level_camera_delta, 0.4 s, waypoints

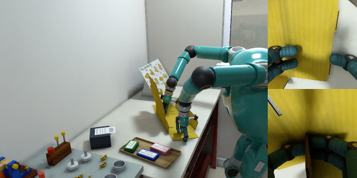R 154 691 1547, -30 95 -3, -15 -8 -98, 0, tips 0 -14 126, 12 2 125, -12 2 128. L 225 686 1209, -4 99 16, 11 17 -98, 49, tips 0 36 131, 12 -30 131, -12 -30 131. Base. Camera 693, -2 30 95, 100 7 0

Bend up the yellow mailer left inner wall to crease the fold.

R498519502499500499500t500513495i500491498m500491495 L496501511502501500486t500488497i500500500m500500500 B500500500
